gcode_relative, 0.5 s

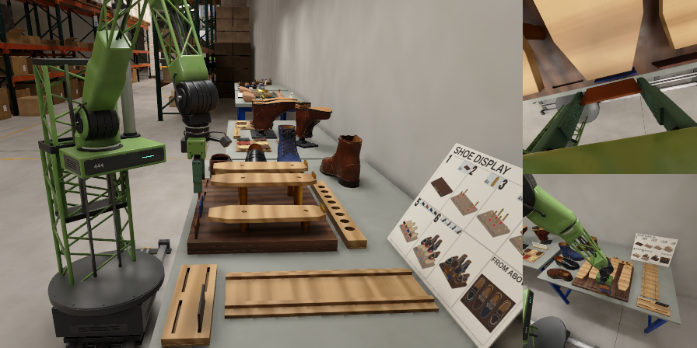R 725 -11 120, -5 4 -100, 74 -67 -6, 89. Base. Camera 1581 -648 467, -66 69 -29, 72 70 1

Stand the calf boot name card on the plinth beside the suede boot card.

G91 G1 X-74.6 Y69.8 Z-21.6 A0.8 B0.7 C0.3 S85.2
